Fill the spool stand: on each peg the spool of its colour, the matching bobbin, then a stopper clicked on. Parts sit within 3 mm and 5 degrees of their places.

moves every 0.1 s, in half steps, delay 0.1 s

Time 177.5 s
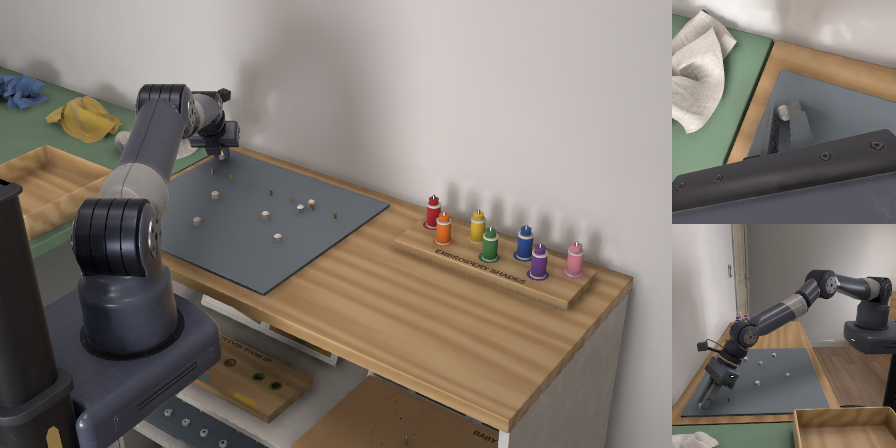C530 R425742756503579561600500495015e420662641

R559468455500512500500
R577470442500514500500
R586474434500516500500
R589476432500516500500
R592478429500516500500
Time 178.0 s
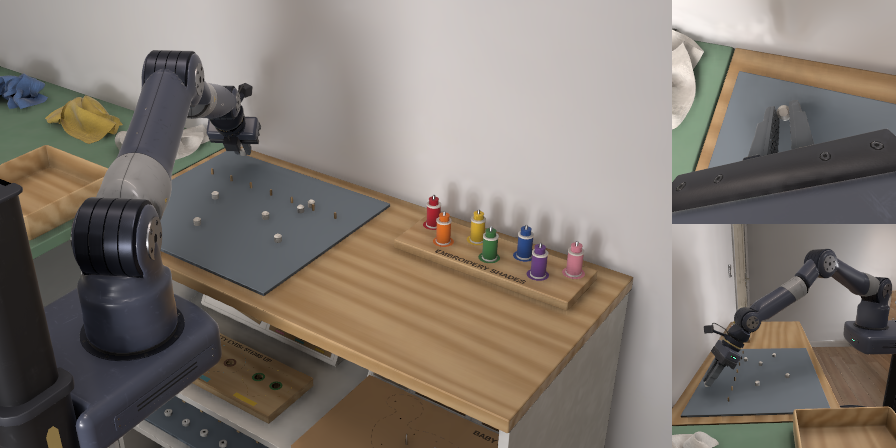C530 R443735743510579561599500483015e428643635

R592480432500516500500
R590480433500518500500
R593480431500518500500
R592480429500518500500
R593480431499516498500
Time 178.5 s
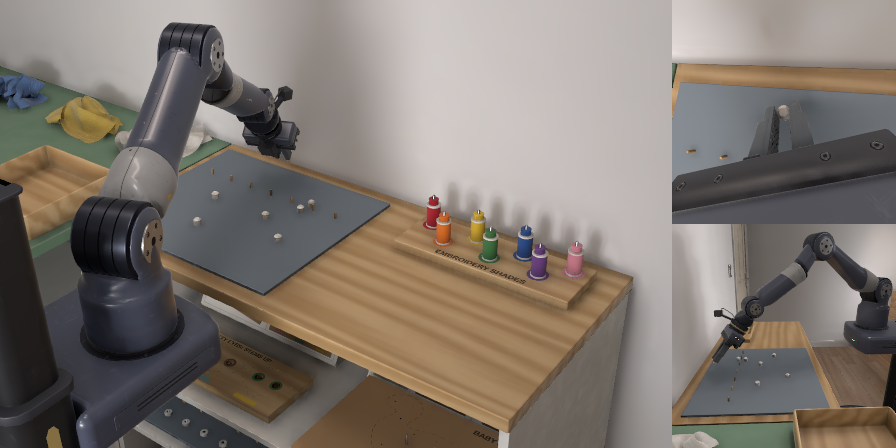C530 R466731727519579559595501469015e437632628

R590482430499516498500
R592484429500518500500
R594482428500518500500
R592484432500516500500
R592484432500518500500
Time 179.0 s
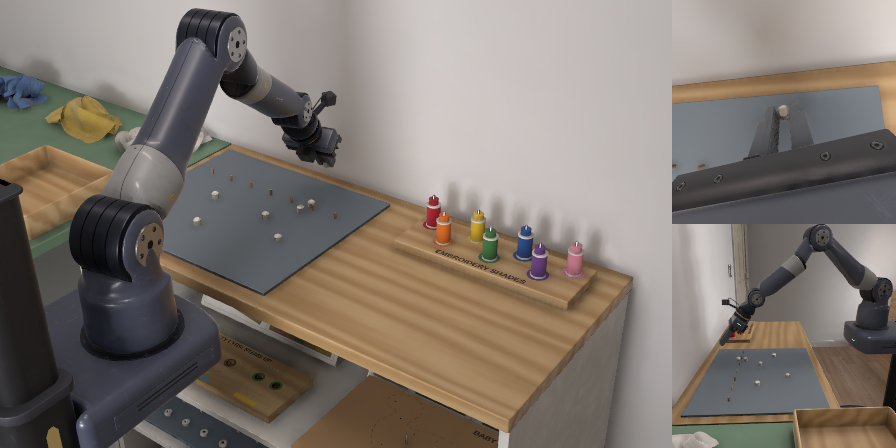C530 R491726708528579555589500455015e447624619

R592484429500518500500
R592484429500518500500
R590486430500516500500
R592486429499518498500
R592486426499518498500
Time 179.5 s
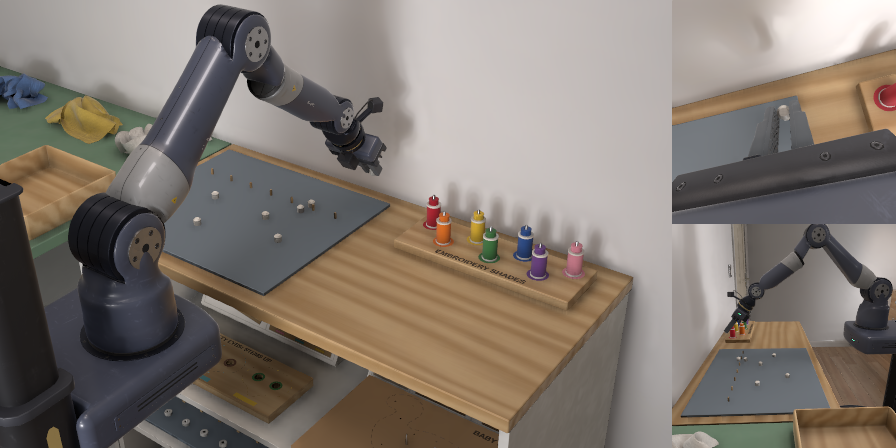C530 R515723691536579550581501441015e457621610

R589488429500518500500
R591486428500516500500
R592488429500516500500
R589488429500518500500
R590488430502518499500
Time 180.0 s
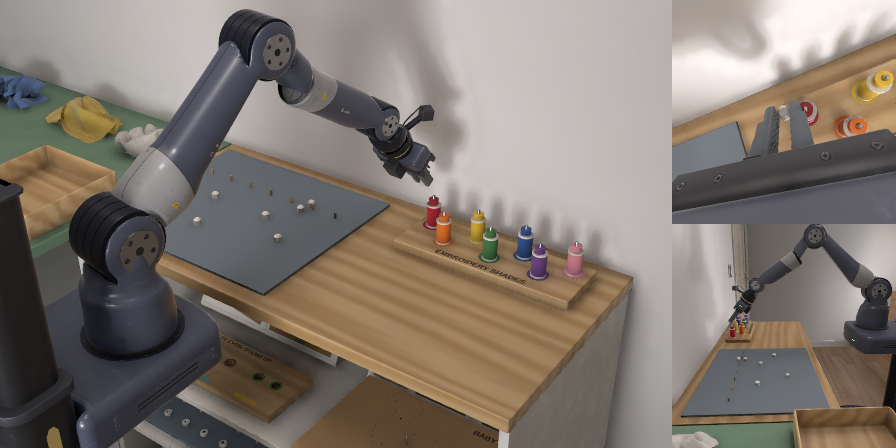C530 R543720670544579543569500428015e469622599

R589488429500518497500
R589492429499518498500
R589492429500518500500
R589490429500516500500
R589492429500516500500
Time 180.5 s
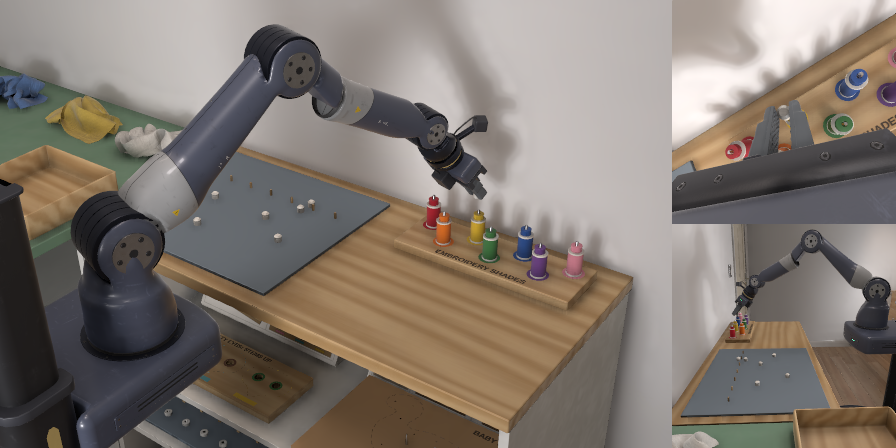C530 R568717652550579535557500418015e479627591

R591494428500518500500
R591496428499518498500
R588498430500516497500
R580500434502516499500
R576504438500516500500
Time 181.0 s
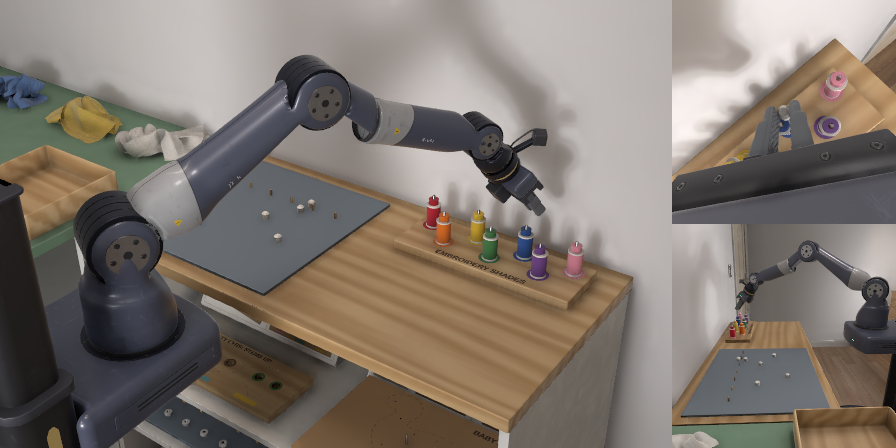C530 R593717633555579527543500410015e490639584

R562508449500512500500
R543512464499508498500
R526512478500506497500
R511508491
R502504496
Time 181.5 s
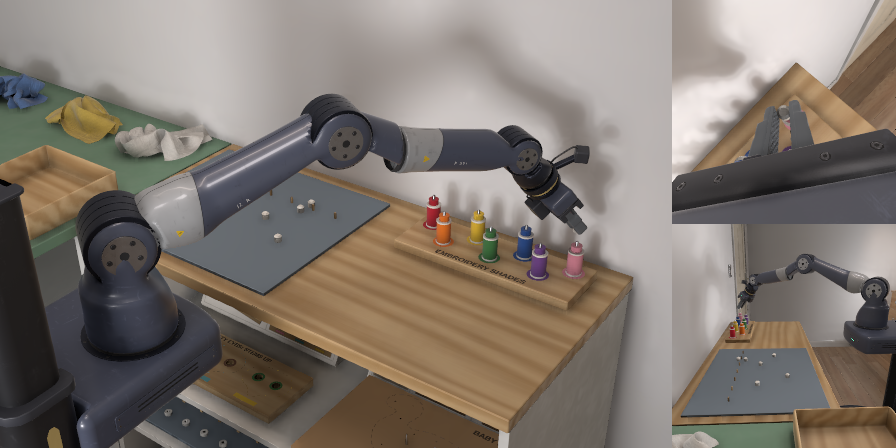C530 R606720623558579522535500406015e496650581

R499500498500500500500
hold
hold
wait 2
R497496500
R494496502
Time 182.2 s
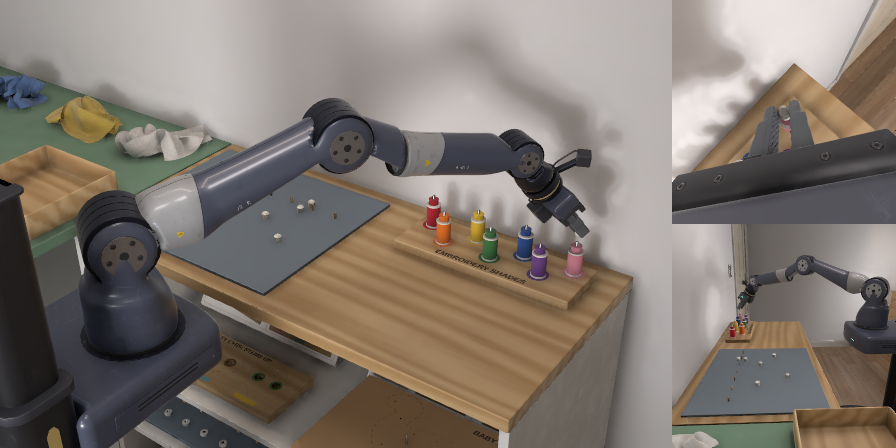C530 R606720623558579522535500406015e496651581

hold
hold
hold
R499510498
R500518497
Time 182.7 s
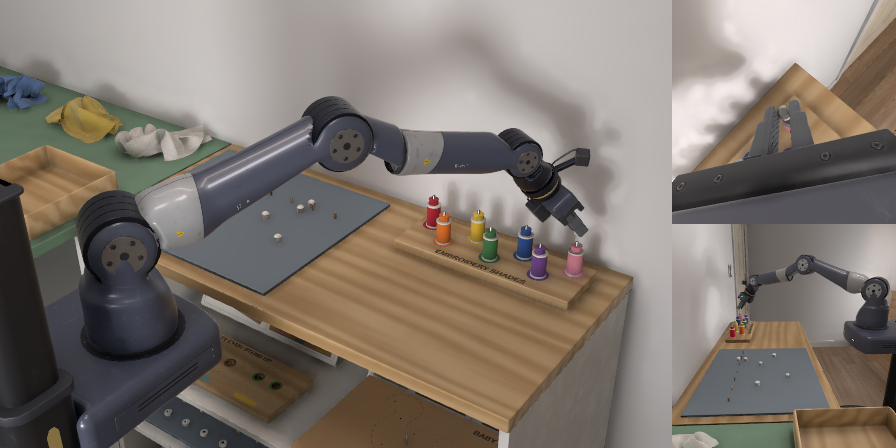C530 R606720624558579522535500406015e496650581

R500518497
R499512498
R499512498
R499514498
R499522498
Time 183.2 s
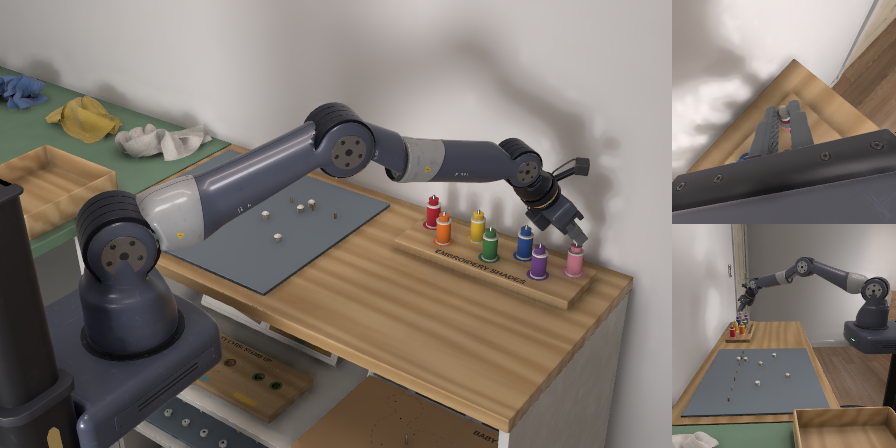C530 R606726623558579522535500406015e497654582

R499528498
R499538498
R499544498
R499546498
hold
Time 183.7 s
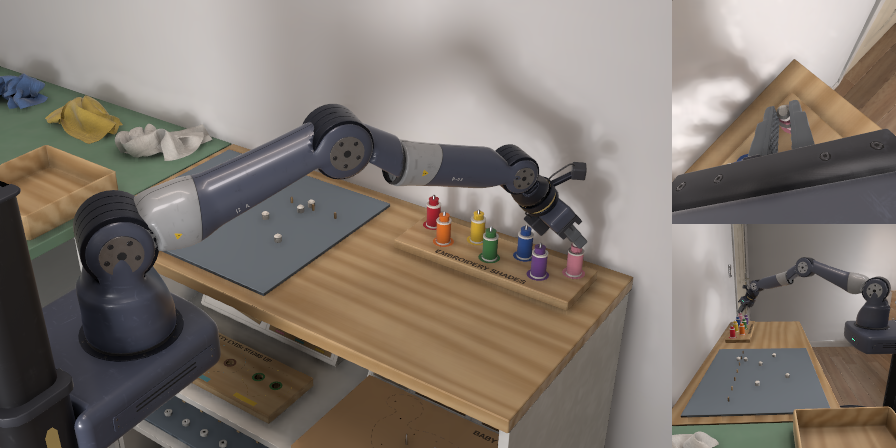C530 R606727623560577523535500406016e497654582

R497528497
R499516498
R499504498
R499496498
R499494498
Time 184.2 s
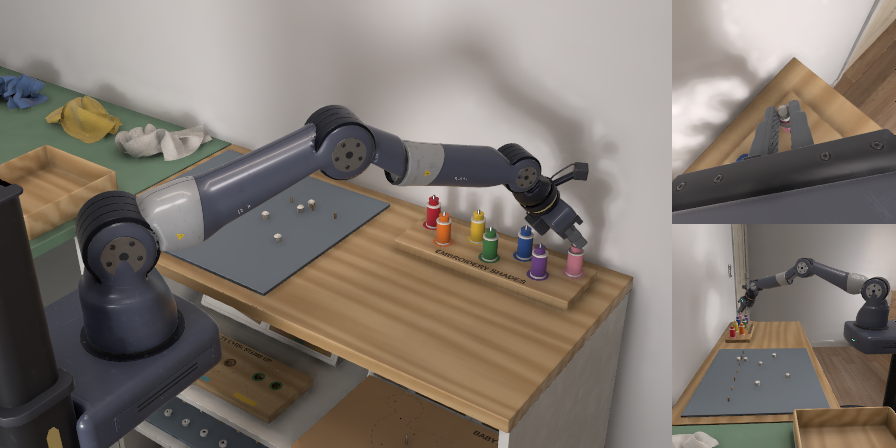C530 R606727623558579522535500406015e497654582

hold
hold
R499494498500500500511
hold
hold
hold
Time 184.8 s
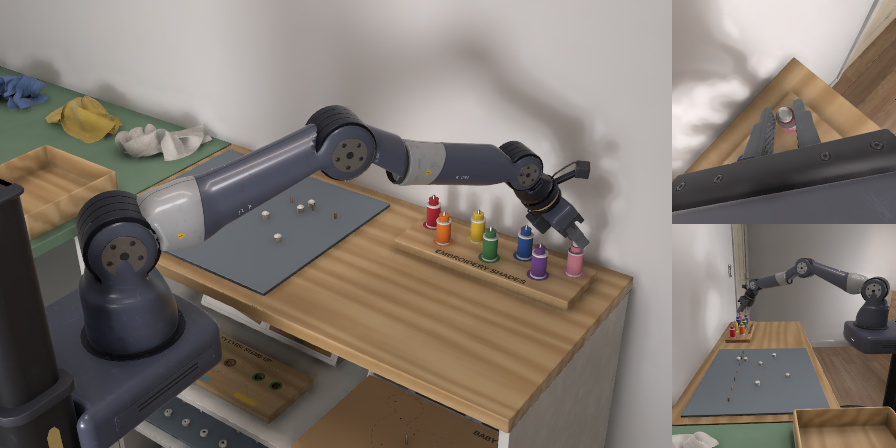C530 R606726623558579522535500406026e497654582

R497496500
R497492500
R497480500
R496468498
R480466504
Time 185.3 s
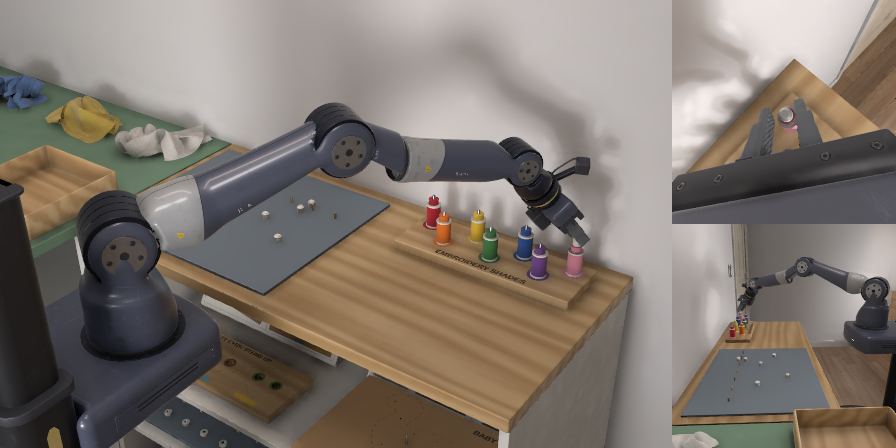C530 R606722623557579522535500406026e496652582

R451474513500496503500
R420484524498494504500
R400492528497492505500
R390500531498492507500
R387504531497492508500
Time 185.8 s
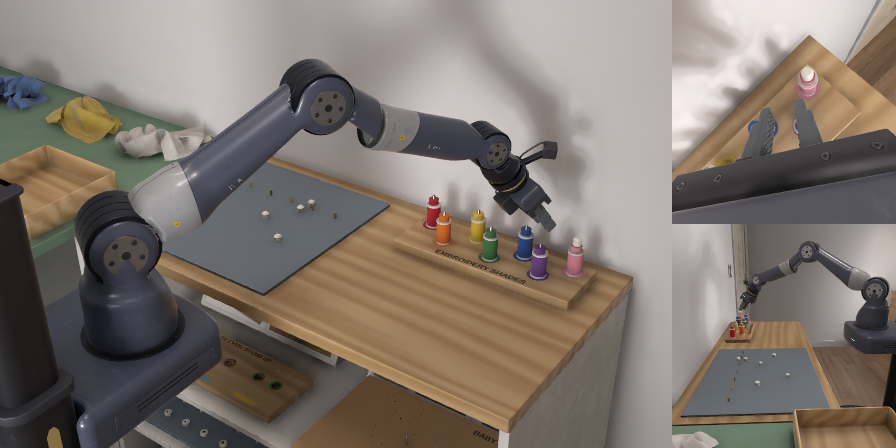C530 R588719628554581523539500408026e489635583

R388508530497492508500
R390508531498490507500
R390508531497490505500
R387510531495492507500
R385512532497492508500
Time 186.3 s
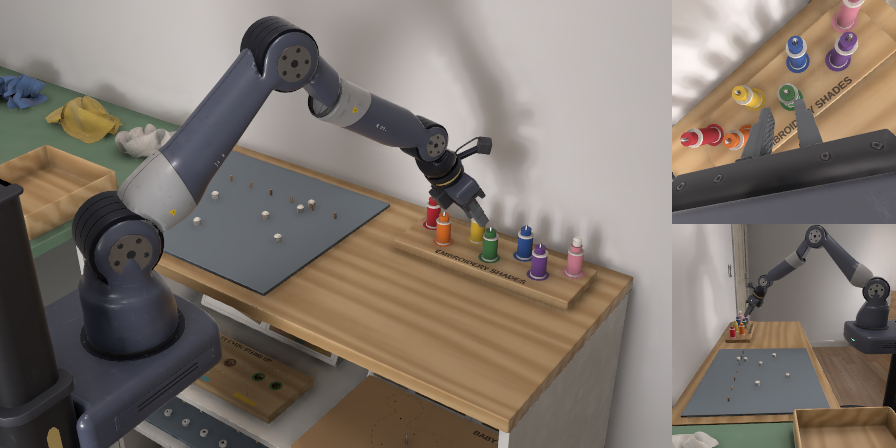C530 R555722637547585525547500412026e473617588

R387512531497490508500
R388512530498490507500
R388514530498492507500
R387516531495492507500
R387516531495492507500
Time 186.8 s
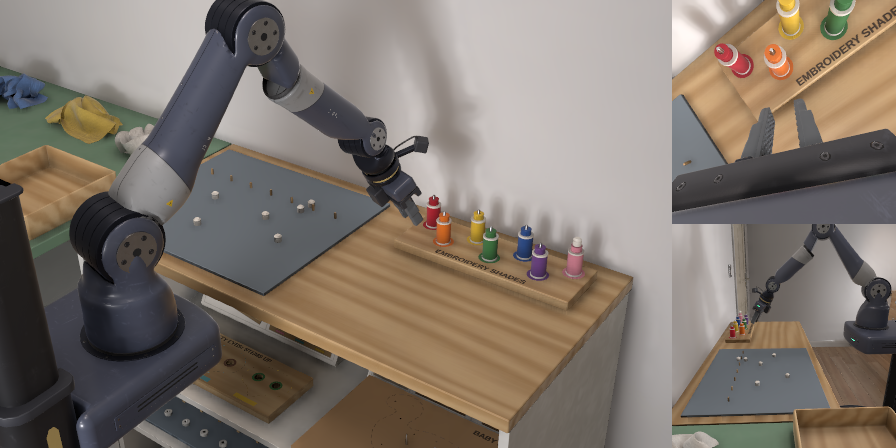C530 R524726645539588525554500416026e461610593

R387516531497490508500
R388516530497490508500
R387518531497492505500
R388520530497492505500
R391520530495492507500
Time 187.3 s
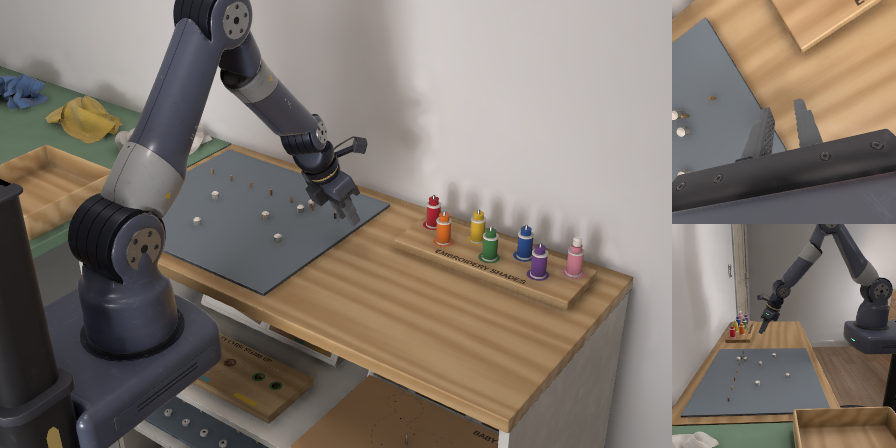C530 R494730654533591525561500420026e448607600

R391522530495490507500
R396524526497490505500
R403526525498492507500
R420526521497494505500
R445522513498496504500
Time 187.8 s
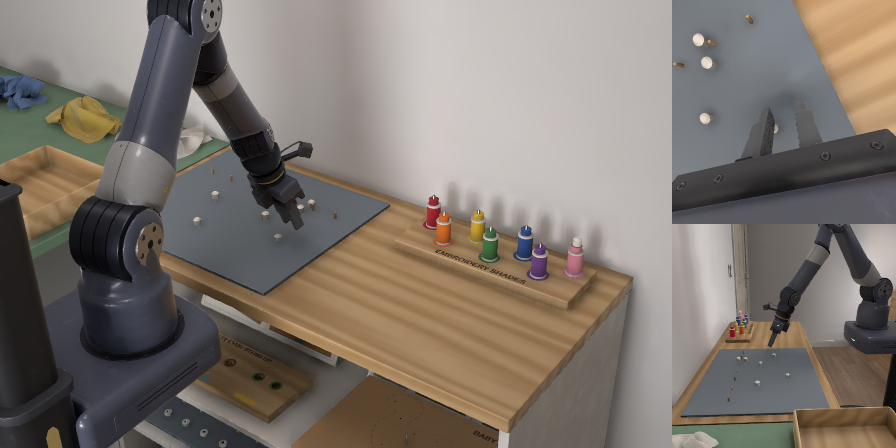C530 R468737661527594523566500425026e437609608

R464516507500498503500
R486512502
hold
hold
R499498498
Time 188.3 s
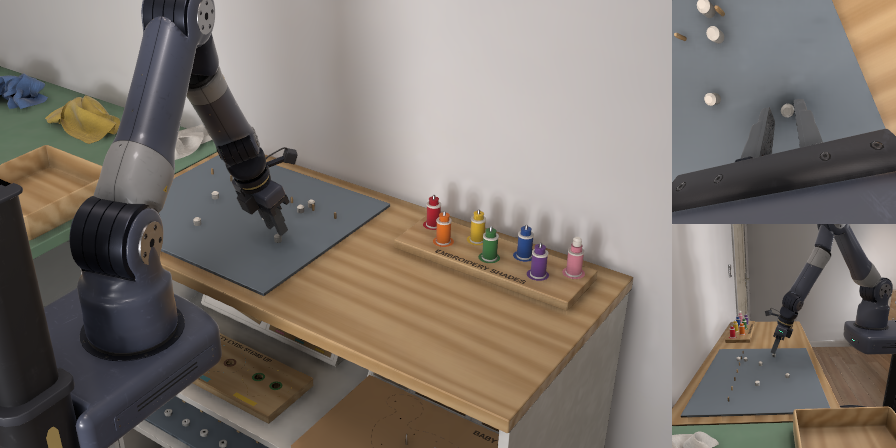C530 R464740662525594523567500426026e436610611

hold
hold
R500506497
R502514496
R500520497
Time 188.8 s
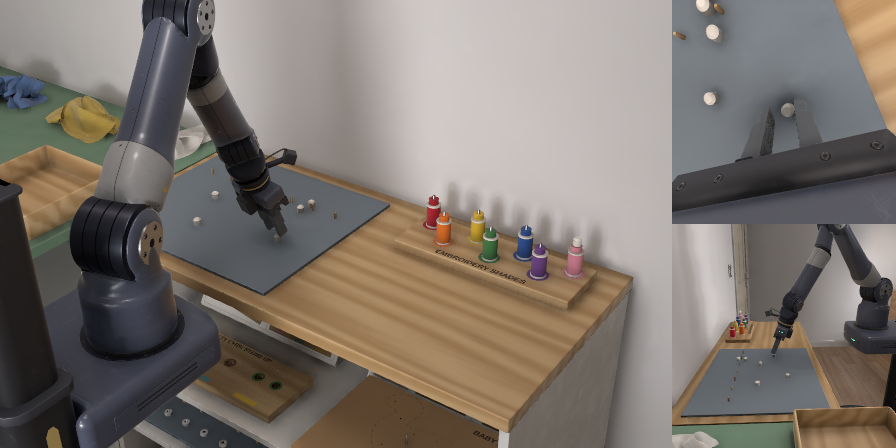C530 R463741662525594523567500426026e436611612

R500520497
R500514497
R500506497
hold
hold
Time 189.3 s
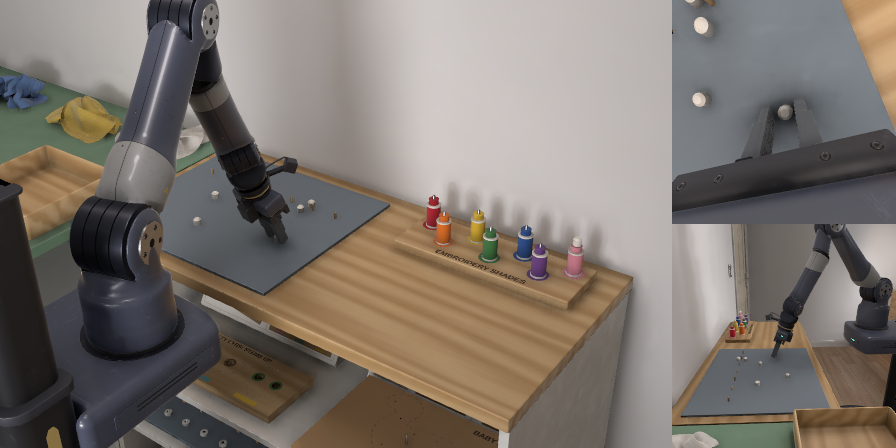C530 R463745661526594523567500426026e437614613

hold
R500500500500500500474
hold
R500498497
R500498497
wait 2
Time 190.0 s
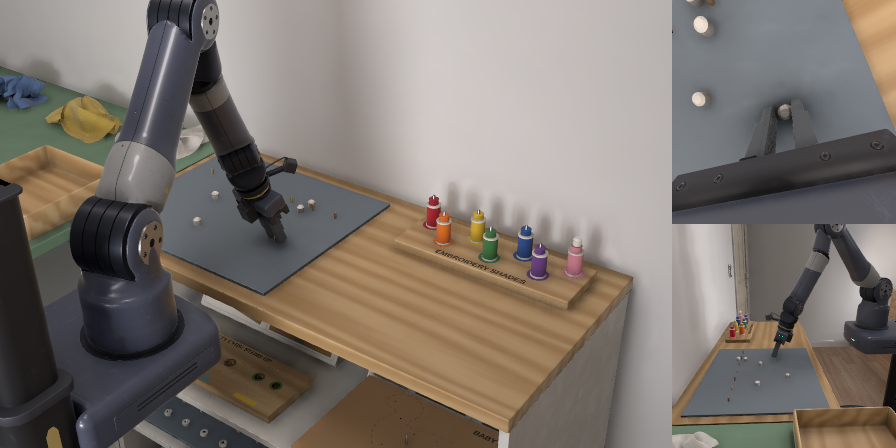C530 R463745661526594523567500426016e437614614

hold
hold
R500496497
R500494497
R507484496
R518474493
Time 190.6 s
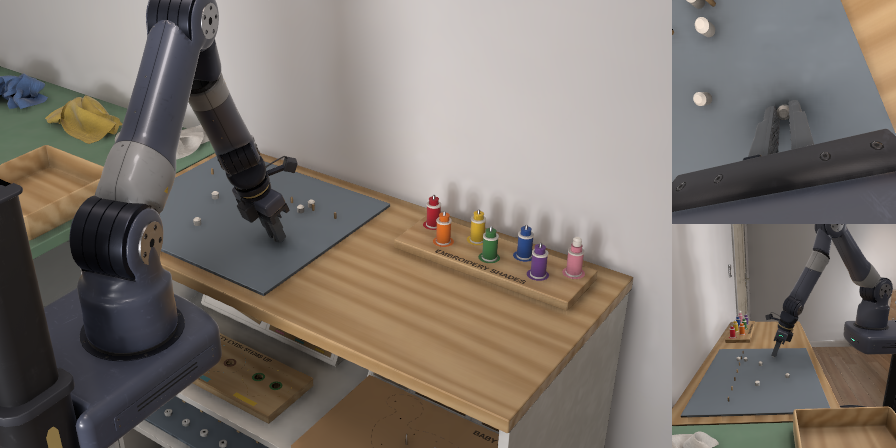C530 R464743661526594523567500426014e437613613

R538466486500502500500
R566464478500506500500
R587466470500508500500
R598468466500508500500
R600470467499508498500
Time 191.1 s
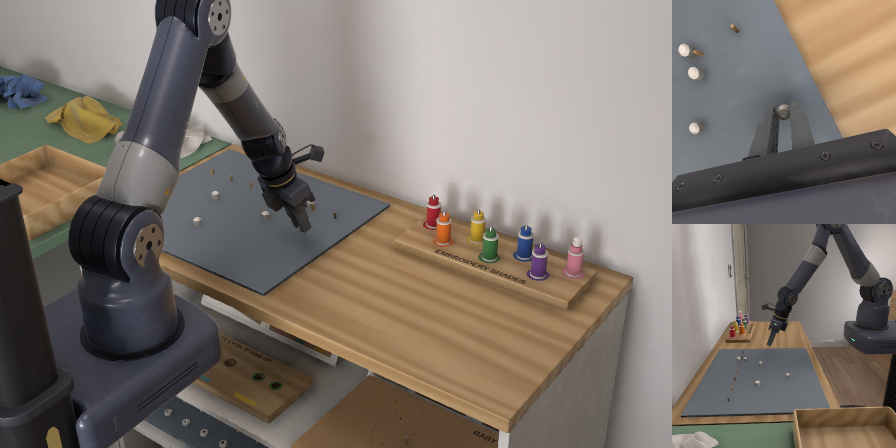C530 R482735656526594522563501423015e445608604

R602472465499508498500
R602476465500508500500
R603476464502508499500
R603478464500510497500
R602478462499510498500
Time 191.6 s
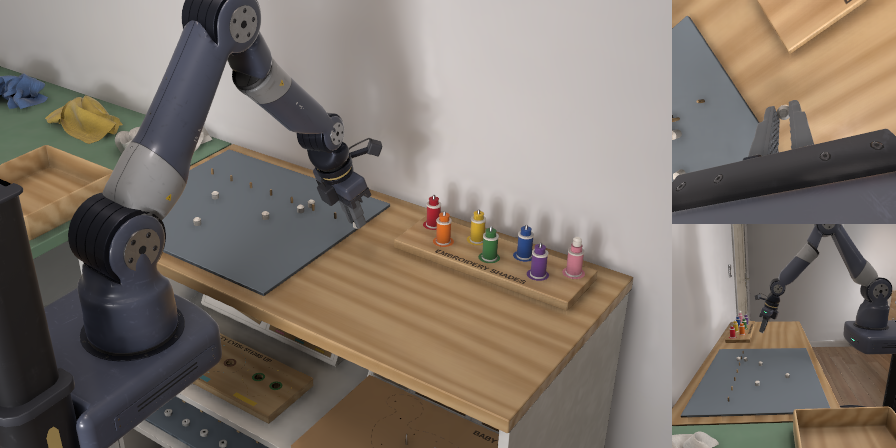C530 R507729648528594520558501418015e454608597

R602480465500508500500
R602480465500508500500
R602480465499508498500
R601482464499508498500
R601484464502510499500
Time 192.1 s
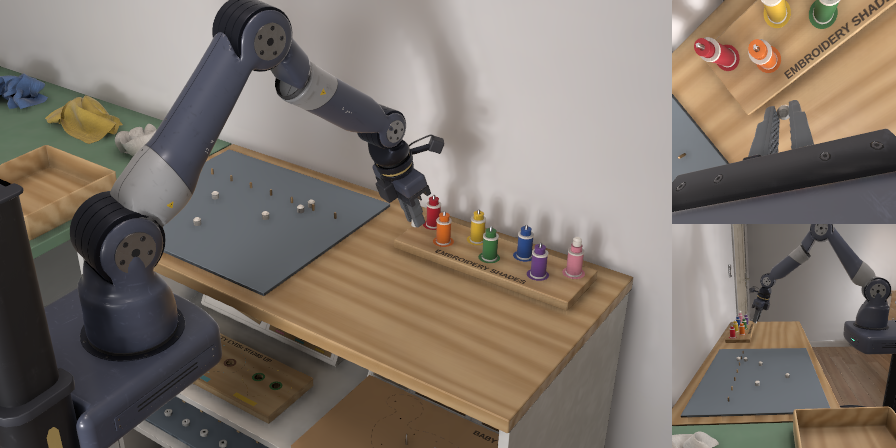C530 R537723639529594517551500414015e468614590

R603484464502510499500
R602484465499508498500
R602484465499508498500
R599488465500508500500
R601490464502508499500
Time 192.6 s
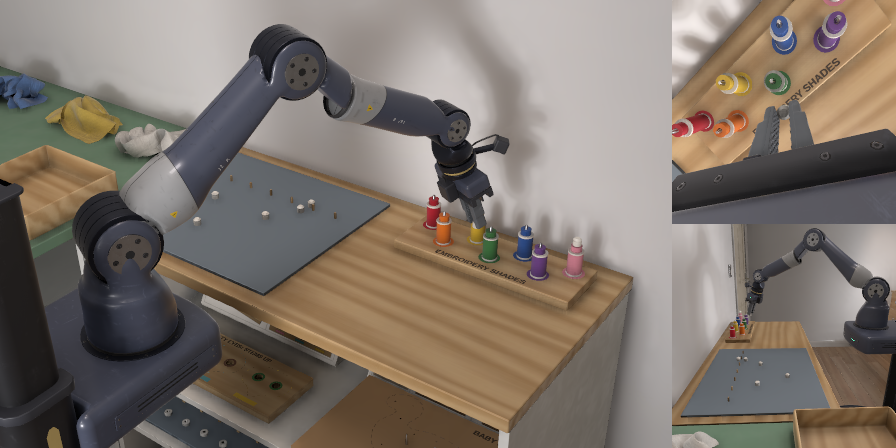C530 R565720630530594515544500410015e481626586

R598492466500508497500
R587494470500508497500
R571500476500506500500
R550506481500504500500
R529506491500504497500
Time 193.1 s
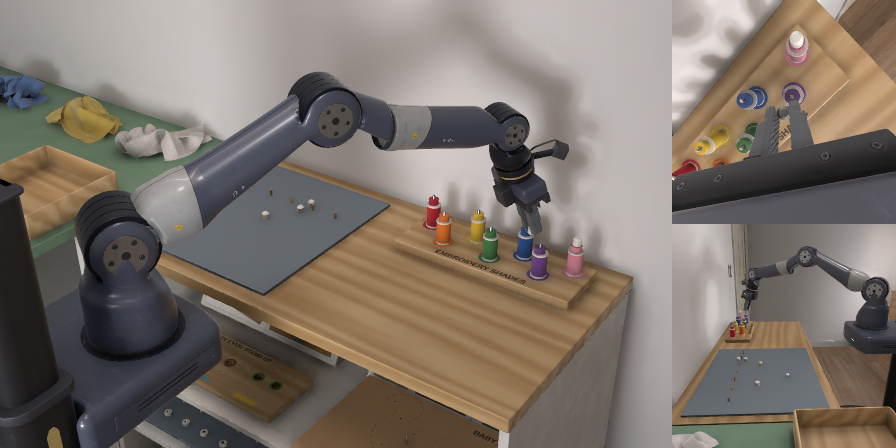C530 R585720623531594513539500408015e491641584

R512504495
R503502497
hold
hold
hold
R497502500503500497500
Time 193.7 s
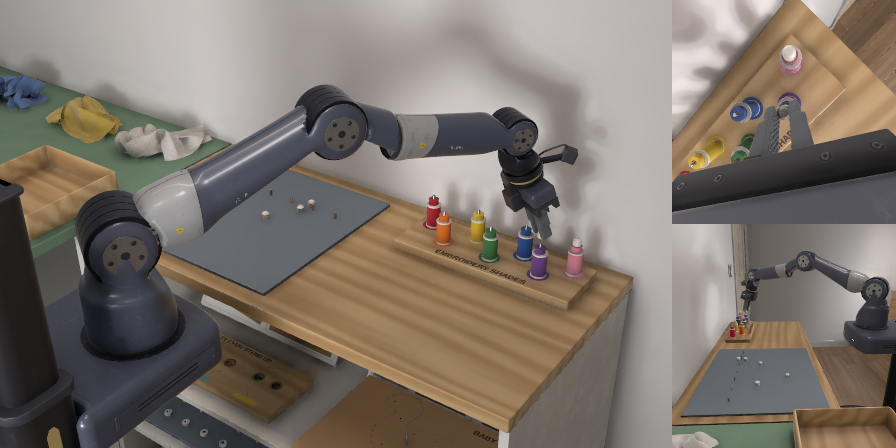C530 R588721622532594513537500407015e494646583

R499504498503500495500
R499506498503500495500
R499506498502500496500
R499508498
R497510500502500499500
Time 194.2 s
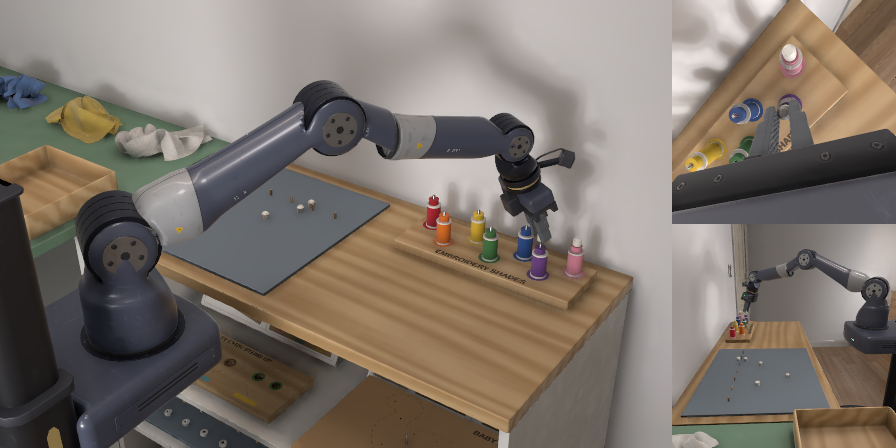C530 R588723622535592515537501407015e493644583

R497512500
R499512498
R499520498
R499528498
R497534500
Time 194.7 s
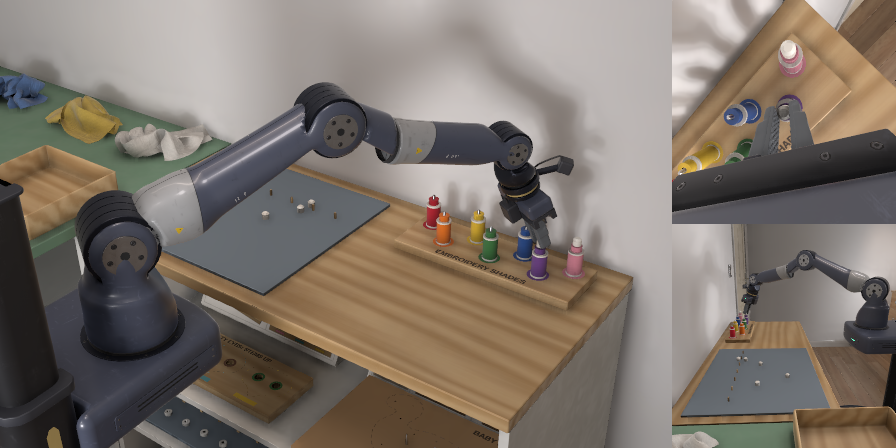C530 R588726622536592516537501407015e494645583

R497542500
R497542500
R497536500
R497520500
R497508500
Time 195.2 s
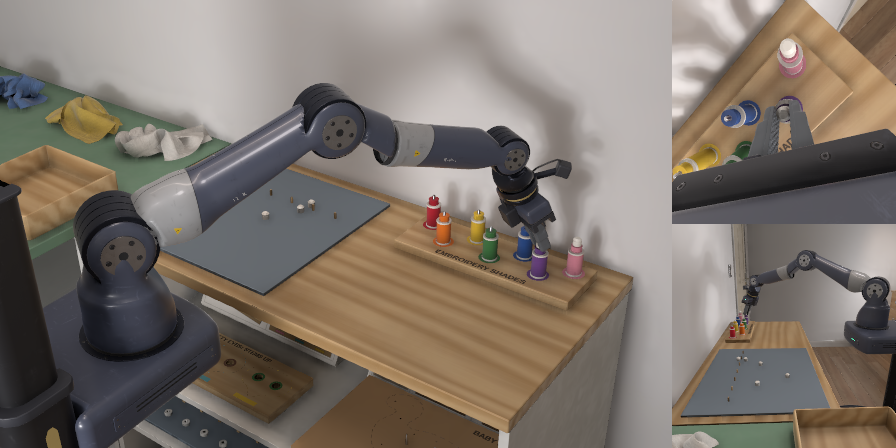C530 R589727622537591516537501407015e494645583

R497498500
R497492500
R497490500
hold
hold
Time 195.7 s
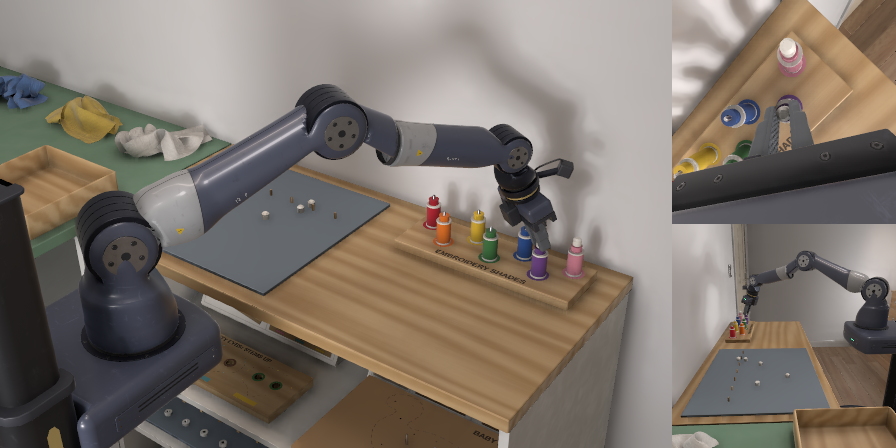C530 R589727622535592515537501407015e494646583

R497496500
hold
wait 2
R497498500
hold
hold
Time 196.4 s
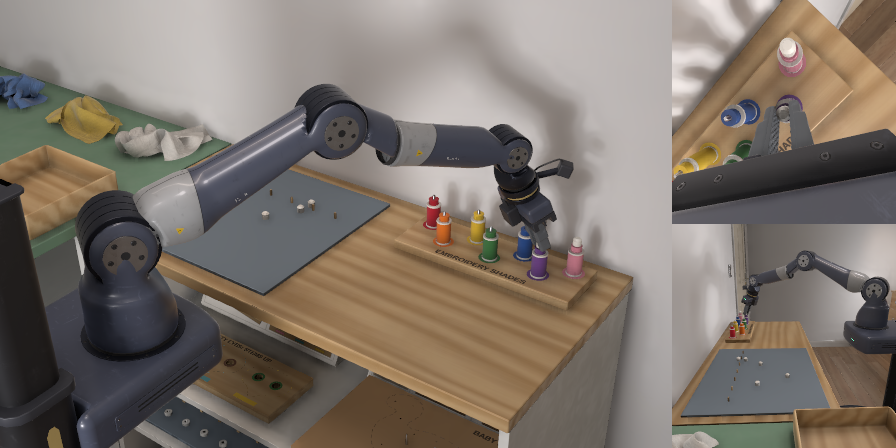C530 R588727622535592515537501407015e494646583

hold
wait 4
R497498500500500500511
hold
hold
hold
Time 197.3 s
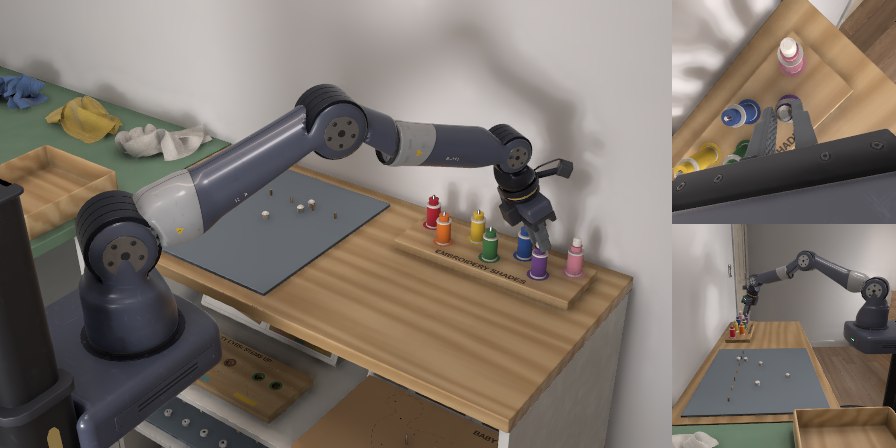C530 R588727623536592515537501407026e494646583

hold
R499490498
R499480498
R496470498500498500500
R490468503
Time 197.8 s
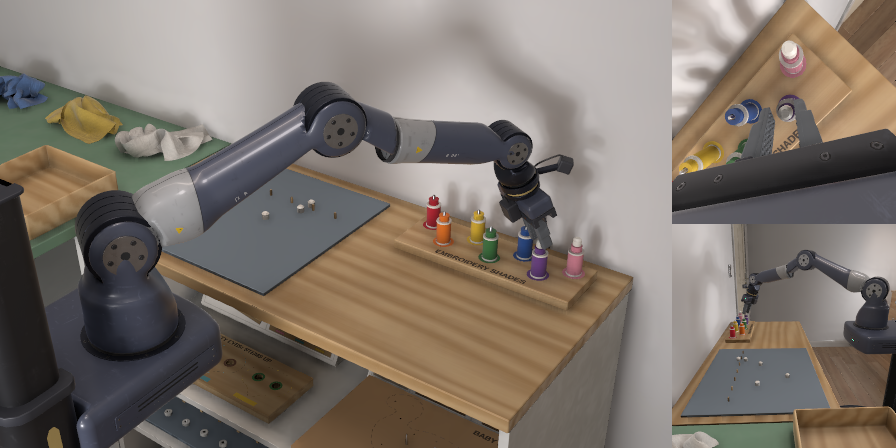C530 R588725623536592515537501407026e493645583

R470472520500492500500
R444480540500486500500
R424490552500480500500
R410496561500478500500
R407502564500476500500
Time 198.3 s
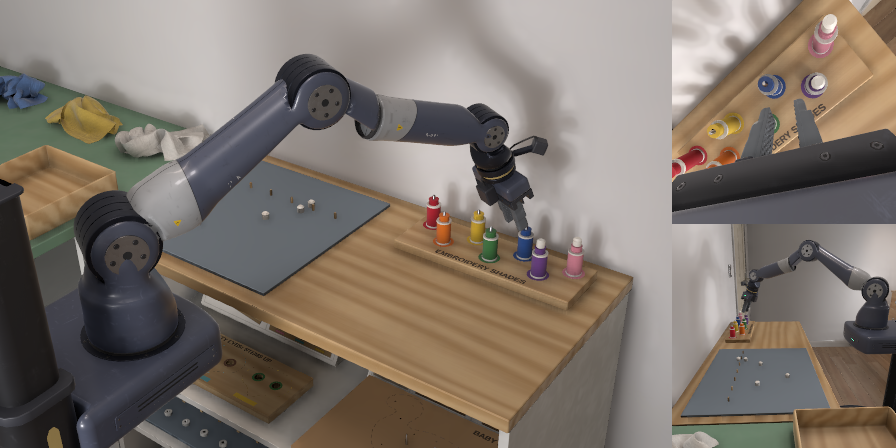C530 R573720633533592520550501413026e485631586

R407504564502476499500
R407506564502476499500
R406508565500476500500
R406510565500476500500
R407510564500476500500
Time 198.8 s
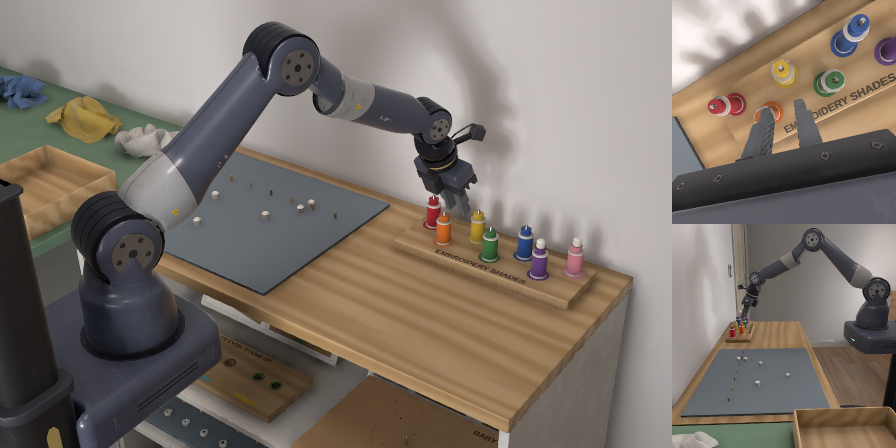C530 R550722649529592527566500425026e476623592

R407512564500476500500
R407512564500476500500
R406514562500476500500
R409514562500476500500
R407516564501476502500
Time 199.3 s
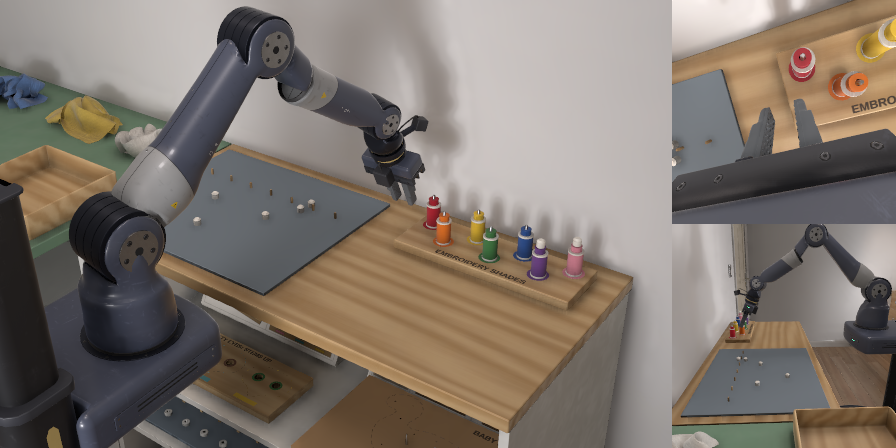C530 R522726668522592533583500444026e464619602

R409516562503476500500
R407518561502476499500
R406518562500476500500
R407520561501476502500
R412522560501478502500
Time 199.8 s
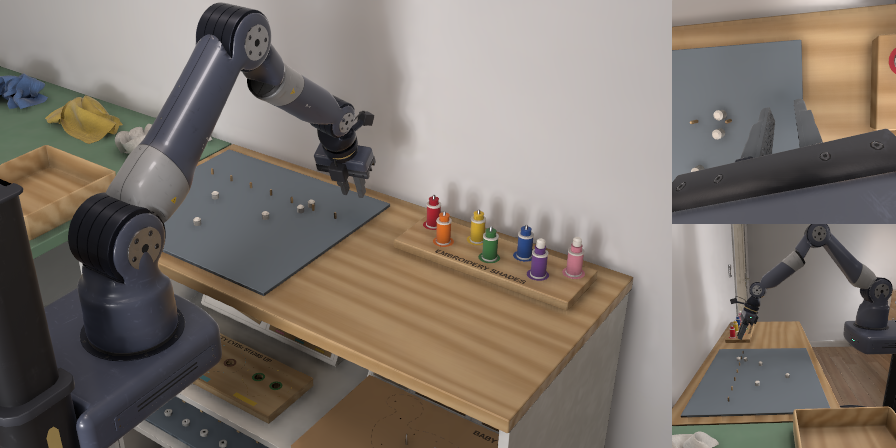C530 R498732685515592537593500463026e455621611

R416524556500478500500
R425524548502480499500
R445522537503486500500
R463520524501490502500
R481514511
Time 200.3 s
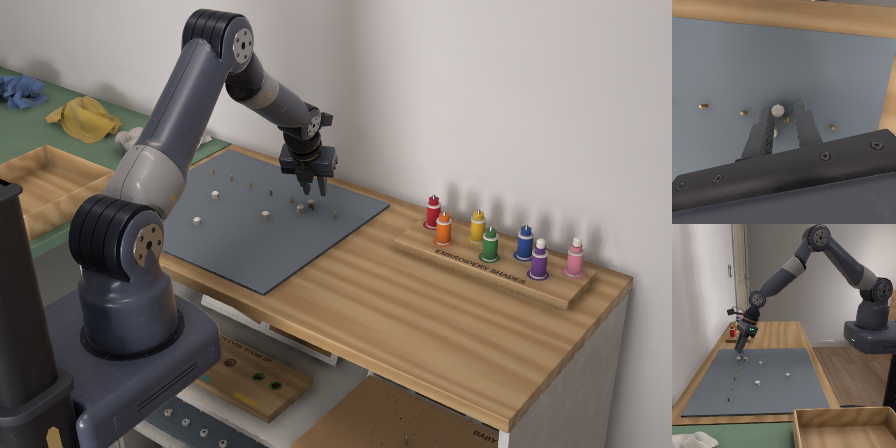C530 R481738696509591540597500478026e449625618

R491506502
R499502498
hold
R502498499
hold
hold
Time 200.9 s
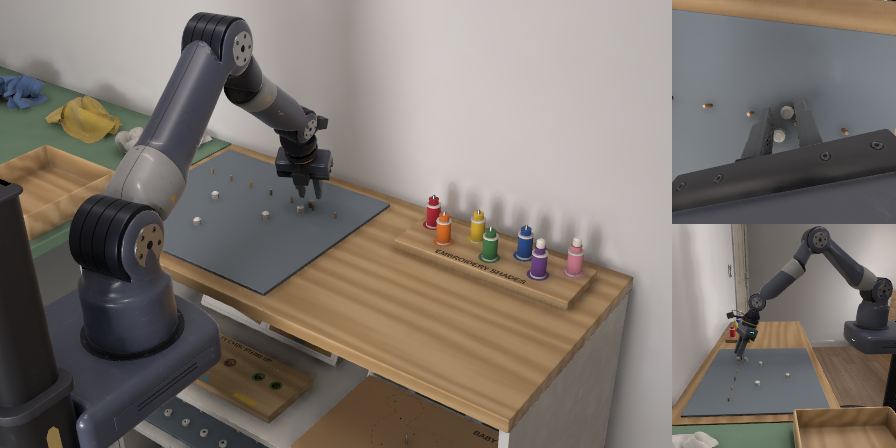C530 R479740697508591540598500479026e448627620

hold
R502498496
hold
R502498496
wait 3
R497506497
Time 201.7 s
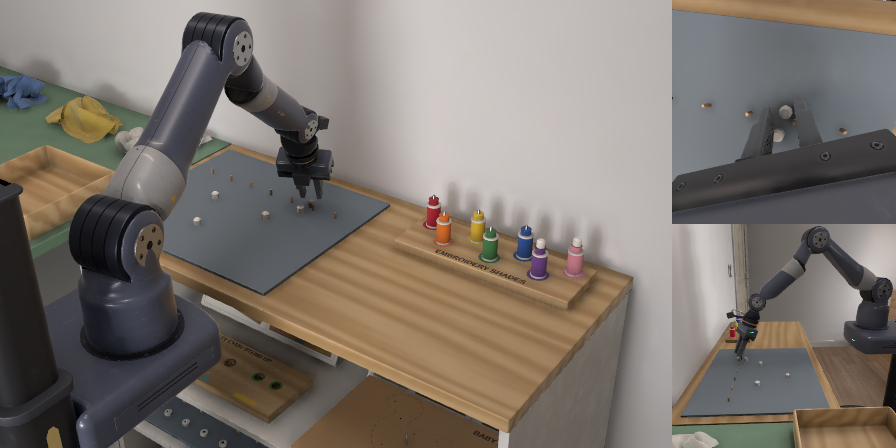C530 R479740697508591540598500479026e449627620

R496514495
R497518497
R500518497
R500512497
R500506497
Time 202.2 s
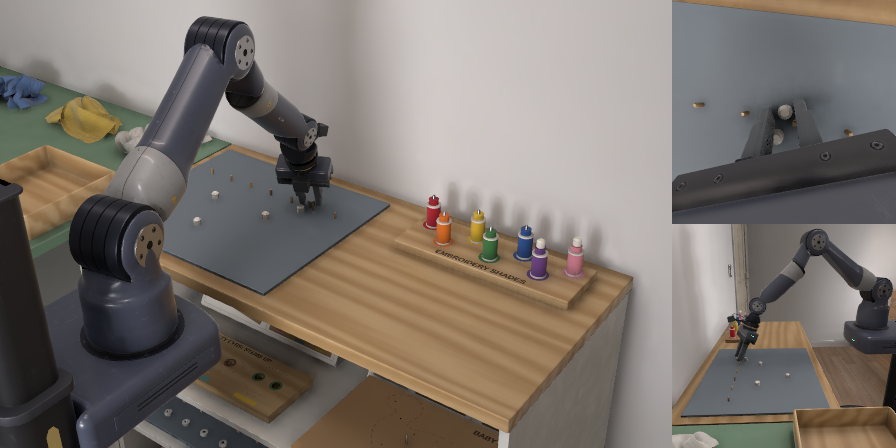C530 R479744697508591540598500479026e449629621

hold
hold
R500498497500500500474
hold
hold
hold
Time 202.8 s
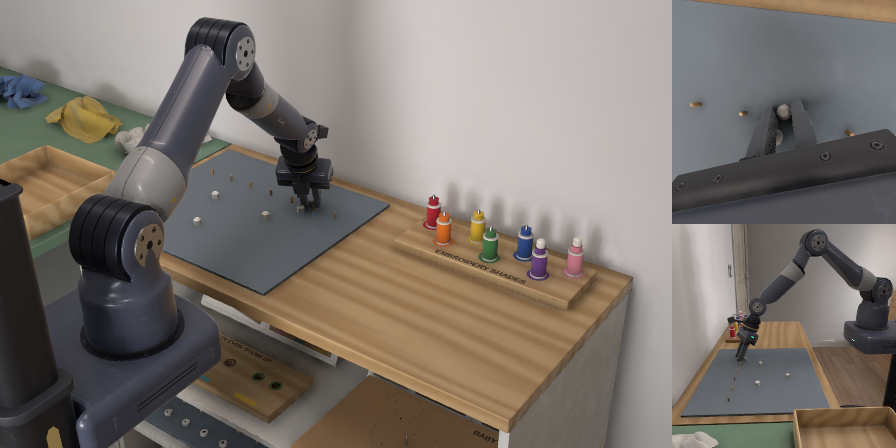C530 R479745697508591540598500479015e449630621

hold
R499494498
R502486499
R503474497
R512464492500502500500
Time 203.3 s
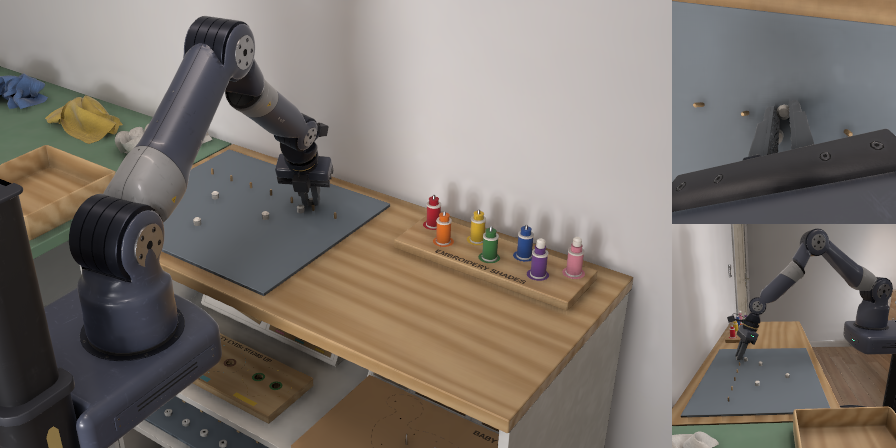C530 R479743697508591540598500479015e449629621

R534458479500508500500
R561462464500514500500
R580464455500520500500
R589468447500522500500
R597468444502524499500
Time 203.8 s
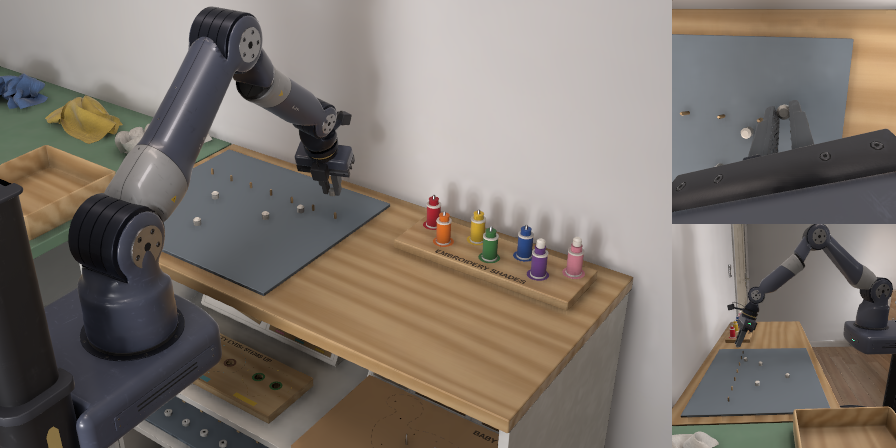C530 R496733688513591538594500466015e454622613

R598472442500524500500
R595474445500522500500
R595476445499524498500
R597478444499524498500
R597478444500524500500
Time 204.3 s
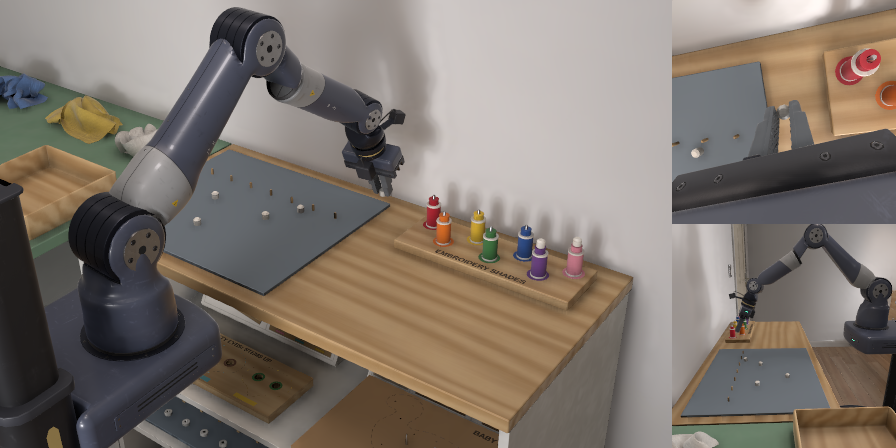C530 R520727675521592534585500448015e462621605

R598478442500524500500
R597480444502524499500
R598482442500524497500
R595484442499524498500
R595484442500524500500
